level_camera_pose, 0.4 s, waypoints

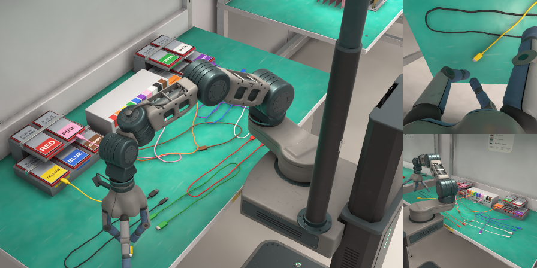R -191 1110 910, 1 98 -18, 100 0 10, 6, tips 0 -13 157, 124 0 138, 0 12 157, -124 0 138. Base. Camera 1201, 0 64 77, 100 0 0
R452777478501598482600500510006t500500500i500500500m500500500r500500500 B500500500

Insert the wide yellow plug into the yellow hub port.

R451784482503598481599499511006t500499500m500501500
